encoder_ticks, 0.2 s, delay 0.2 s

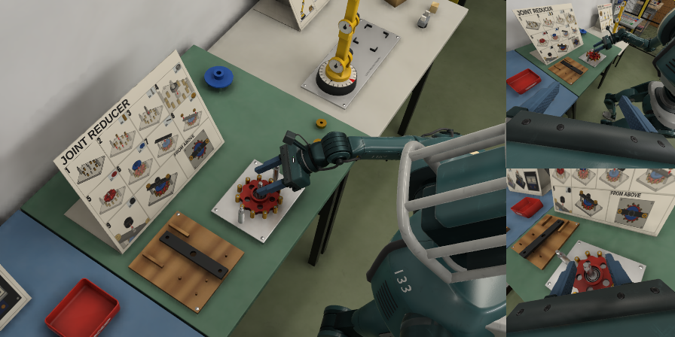R joints -19 47 6 131 -140 51 9, 431 -288 86, 76 25 -59, 31 -95 0, 54. L joints 23 61 12 114 -57 93 -42, 368 266 321, 13 -85 -51, -99 -13 -3, 110. Torso joints 380. Base. Camera 303 569 1363, 10 -57 -82, -97 -24 4
1835,2578,2118,3541,454,2629,2156,54,2310,2737,2187,3340,1401,3105,1571,110,380,0,0,2048

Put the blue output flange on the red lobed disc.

1849,2651,2242,3490,604,2637,2120,60,2310,2737,2187,3340,1401,3105,1571,110,380,0,0,2048
